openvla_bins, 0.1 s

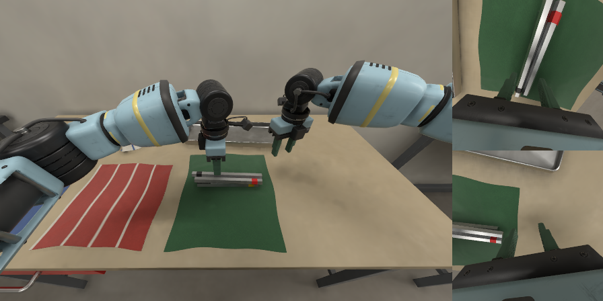R 186 -1 502, 0 73 68, 94 -24 25, 44. L -27 44 467, 0 73 69, 5 68 -73, 44. Base. Head 0 43. Camera 1289, 0 -73 -68

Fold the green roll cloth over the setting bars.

124 127 130 128 119 119 101 126 125 132 128 129 129 101 128 128 128 128 128
